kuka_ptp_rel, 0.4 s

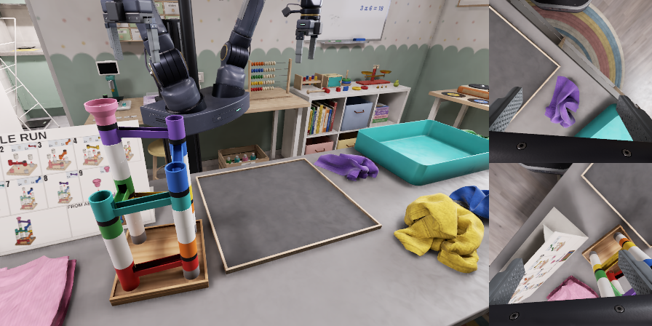R joints 34 -20 -1 104 -17 85 44, 192 -431 1215, 0 0 -100, 98 18 0, 110. L joints -27 25 -4 85 -17 80 28, 431 100 1178, 0 0 -100, 0 100 0, 110. Torso joints 591. Base. Camera 794 -842 1298, -48 72 -50, 83 56 1

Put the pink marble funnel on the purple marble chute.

R: PTP_REL {A1 0.14, A2 -2.82, A3 1.15, A4 2.69, A5 0.24, A6 0.42, A7 0.89}
